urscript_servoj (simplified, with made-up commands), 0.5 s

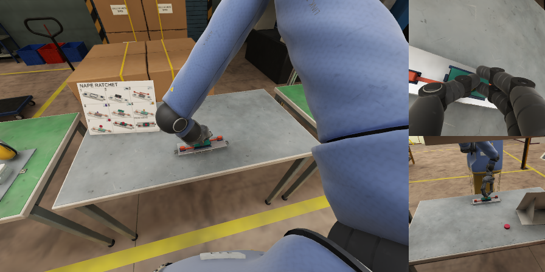R joints 121 7 -132 135 -75 -25 -74, 644 -117 75, 58 -25 -78, 17 -90 41, 0, tips 0 -6 175, 15 8 178, -15 9 178. Torso joints 654. Base. Camera 135 -21 621, 68 -15 -72, -22 -98 0
servoj([2.1097, 0.1238, -2.3080, 2.3648, -1.3056, -0.4425, -1.2905])
rq_move(255)
set_thumb([0.000, -0.006, 0.175])
set_index([0.015, 0.008, 0.178])
set_middle([-0.015, 0.009, 0.178])
set_torso([0.654])
set_base([0.000, 0.000, 0.0000])

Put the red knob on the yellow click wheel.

servoj([2.1464, 0.1047, -2.3356, 2.3692, -1.2575, -0.4291, -1.2955])
rq_move(162)
set_thumb([0.000, -0.040, 0.177])
set_index([0.015, 0.038, 0.178])
set_middle([-0.015, 0.038, 0.178])
set_base([0.000, 0.000, 0.0002])
